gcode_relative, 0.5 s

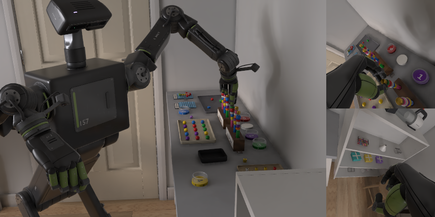R 389 -285 239, 0 1 -100, 99 16 1, 13, tips 17 27 106, 18 67 107, 7 44 74, -10 40 66, -21 39 60. L 208 613 163, 1 0 -100, 52 -86 0, 11, tips 15 -34 125, 24 -60 125, 6 -60 125, -10 -40 66, -22 -39 59. Base. Camera 1013 -620 660, -66 67 -34, 72 69 -4

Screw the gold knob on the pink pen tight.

T1 G91 G1 X0.4 Y0.5 Z0.0 A0.0 B0.0 C0.0 S13.1
T2 G91 G1 X-0.7 Y0.0 Z-0.1 A-0.3 B0.1 C-6.8 S0.0
T2 M100 (thumb) 0.7 -10.4 -3.3
T2 M100 (index) -0.5 4.4 -1.3
T2 M100 (middle) 0.1 4.5 -1.2
T2 M100 (ring) 0.1 0.0 -2.0
T2 M100 (little) 0.7 -0.1 -1.0
